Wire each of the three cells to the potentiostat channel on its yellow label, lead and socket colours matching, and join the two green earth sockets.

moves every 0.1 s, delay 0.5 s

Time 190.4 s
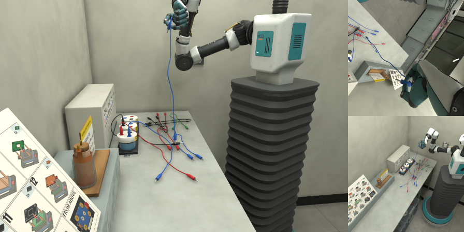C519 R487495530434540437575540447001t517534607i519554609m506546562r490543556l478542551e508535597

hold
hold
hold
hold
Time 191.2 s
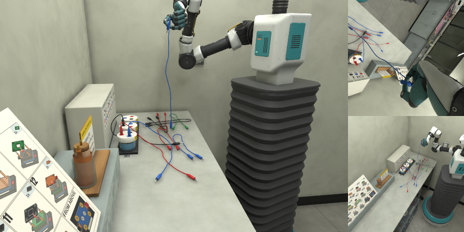C519 R486495541429540442570540441001t517534607i519554609m506546562r490543556l478542551e512535607

hold
hold
hold
hold
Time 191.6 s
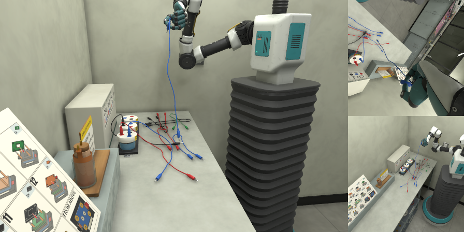C519 R487495541429540442570540441001t517534607i519554609m506546562r490543556l478542551e512535606

hold
hold
hold
hold
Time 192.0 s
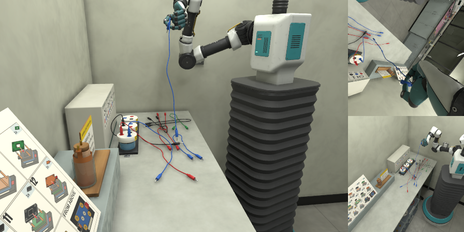C519 R486495541429540442570540441001t517534607i519554609m506546562r490543556l478542551e512535606

hold
hold
hold
hold
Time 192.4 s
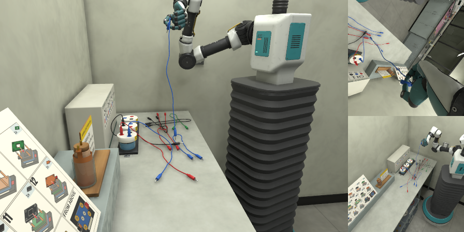C519 R486495541429540442570540441001t517534607i519554609m506546562r490543556l478542551e512535606

hold
hold
hold
hold
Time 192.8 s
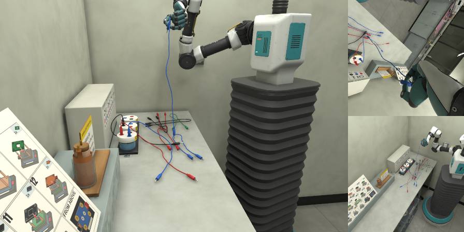C519 R486495541429540442570540441001t517534607i519554609m506546562r490543556l478542551e512535606

hold
hold
hold
hold
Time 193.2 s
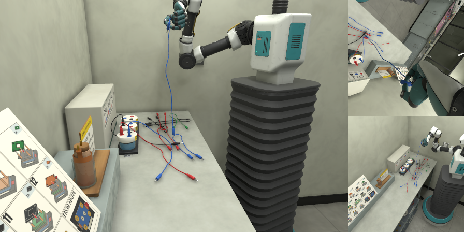C519 R486495541429540442570540441001t517534607i519554609m506546562r490543556l478542551e512535606

hold
hold
hold
hold
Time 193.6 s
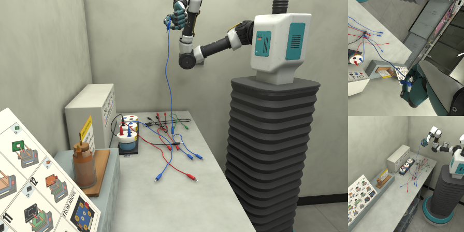C519 R486495541429540442570540441001t517534607i519554609m506546562r490543556l478542551e512535606

hold
hold
hold
hold
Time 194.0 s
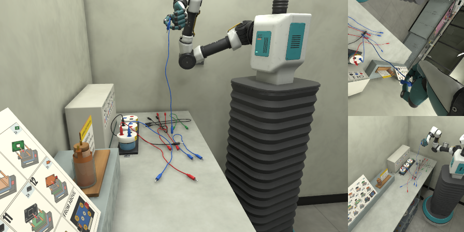C519 R486495541429540442570540441001t517534607i519554609m506546562r490543556l478542551e512535606

hold
hold
hold
hold
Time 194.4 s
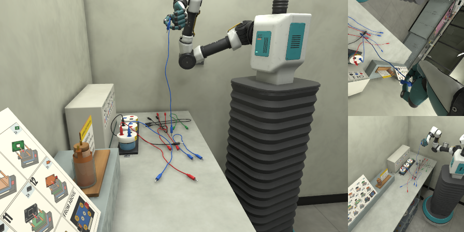C519 R486495541429540442570540441001t517534607i519554609m506546562r490543556l478542551e512535606

hold
hold
hold
hold
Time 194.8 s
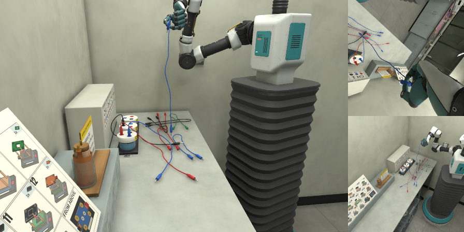C519 R486495541429540442570540441001t517534607i519554609m506546562r490543556l478542551e512535606

hold
hold
hold
hold
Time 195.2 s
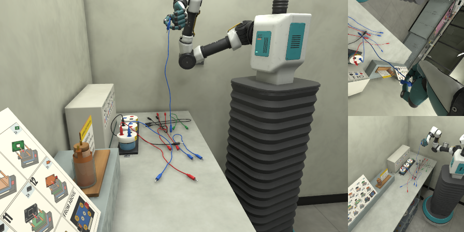C519 R486495541429540442570540441001t517534607i519554609m506546562r490543556l478542551e512535606

hold
hold
hold
hold
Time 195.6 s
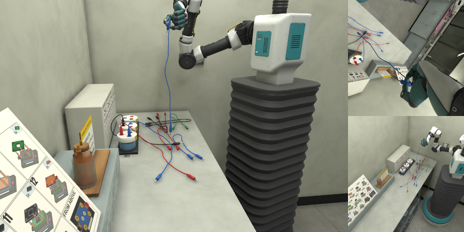C519 R486495541429540442570540441001t517534607i519554609m506546562r490543556l478542551e512535606

hold
hold
hold
hold
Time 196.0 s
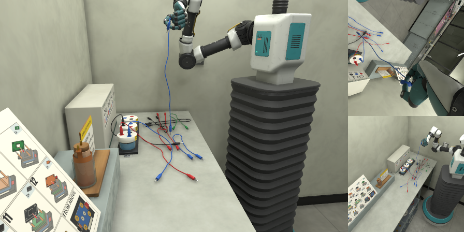C519 R486495541429540442570540441001t517534607i519554609m506546562r490543556l478542551e512535606

hold
hold
hold
hold
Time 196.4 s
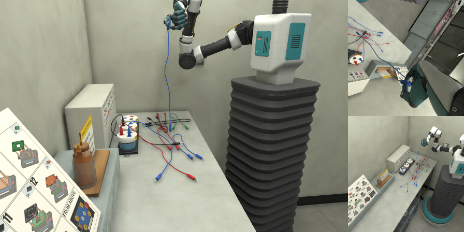C519 R486495541429540442570540441001t517534607i519554609m506546562r490543556l478542551e512535606

hold
hold
hold
hold
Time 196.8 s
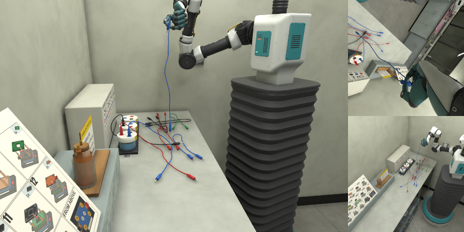C519 R486495541429540442570540441001t517534607i519554609m506546562r490543556l478542551e512535606

hold
hold
hold
hold
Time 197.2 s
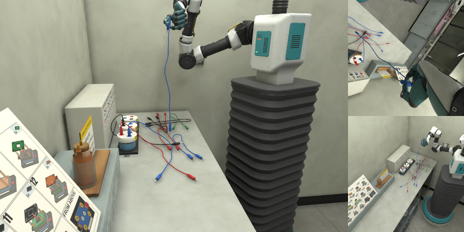C519 R486495541429540442570540441001t517534607i519554609m506546562r490543556l478542551e512535606

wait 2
R501501500500501499500
R500504501501503499500
R498509503501506498500
R498511503502507497500
R497514505502509497500
R497514505501509497500
